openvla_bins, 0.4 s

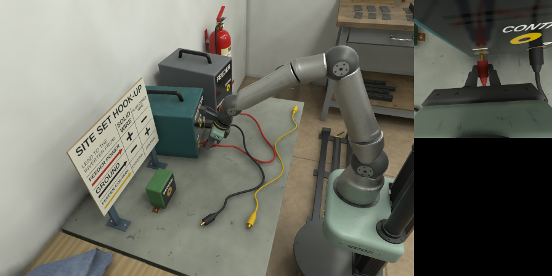R 6 24 1169, -38 62 68, 19 -67 72, 23. Base. Camera 857, -7 -74 -67

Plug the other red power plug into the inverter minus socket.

120 128 130 106 126 133 30 128 128 128
